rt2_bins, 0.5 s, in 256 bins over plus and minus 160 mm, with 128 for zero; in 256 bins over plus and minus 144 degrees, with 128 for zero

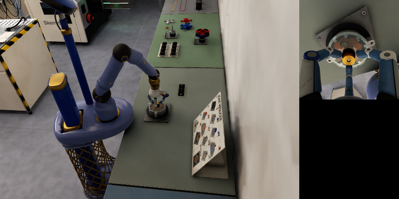R 394 63 82, 0 0 -100, -96 -28 0, 39, tips 0 -28 132, 24 14 132, -23 13 132. Base. Camera 257 -1249 1249, 5 76 -65, 98 -15 -9

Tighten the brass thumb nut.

0 128 127 128 128 128 141 185 128 128 128 128 128 128 128 128 128 128 128 128
